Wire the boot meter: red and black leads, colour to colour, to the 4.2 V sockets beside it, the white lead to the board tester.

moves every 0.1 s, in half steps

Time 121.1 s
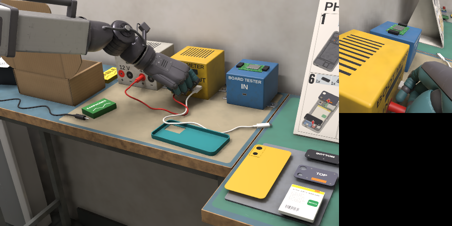C527 R497623519523587544588500453004t518531604i518564605m506536586r491531579l482532571e441572492

R493502490
R493502490
Rl500501501
R500500498
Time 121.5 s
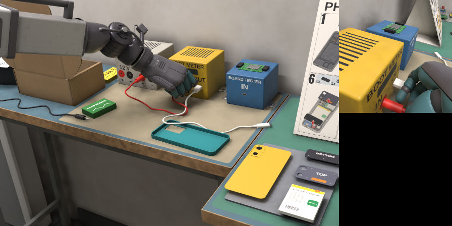C527 R495623517523587544588500453004t518532604i518564605m506537587r491532579l482533572e440572490

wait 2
Rt500501500i500498500l501500500
Rt500505500i501495499l501500499
hold
Ri501495499
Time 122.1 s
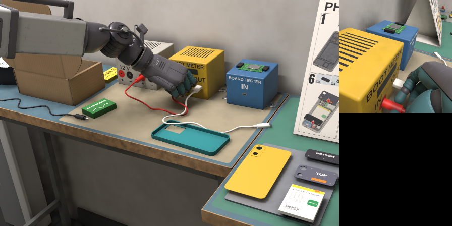C527 R495623517523587544588500453000t518535604i519560604m506537587r491531579l482533571e440572490

Ri499500500
Rt500499500i500499500
Rt501508494i502489493m500499498r500499497l500499499
Rt502519487i505480485m500498496r500499496l501499496
Rt504526480i507475477m500498496r500499496
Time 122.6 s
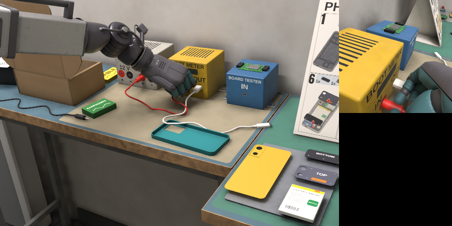C527 R495623517523587544588500453000t518536603i519557603m507536585r492531577l482532569e440572490

R502500504500502500500t504527480i506477480m500498496r500499496l502500496
R504500508500504500500t504527479m500498496r500499496l502500496
R505502512500504500500t504527478i506477479m500498496r500499496
R507502516500504500500t505527477m500499496r500499496l501499496
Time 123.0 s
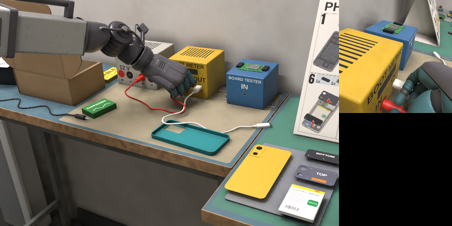C527 R496623517524587543587500451000t517537605i519556603m507533580r492530572l483532564e440572491

R507502516500504500500m500499496r500499496l500499496
R507504516500504500500m500499496r500499496
R507504516m500499496r500499496l500500497
Ri506476478m500499496r500499496l501500497
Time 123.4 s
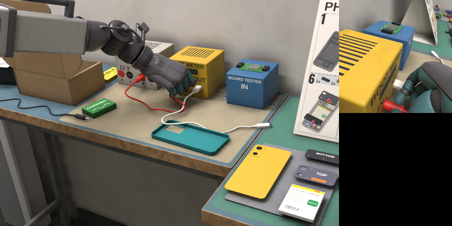C527 R496623518525587543586500448000t515538604i519557603m507532576r492528568l483531559e440572493

R504504508500496500500
R502504504500492500500m500500497r500500497
R502502502
hold
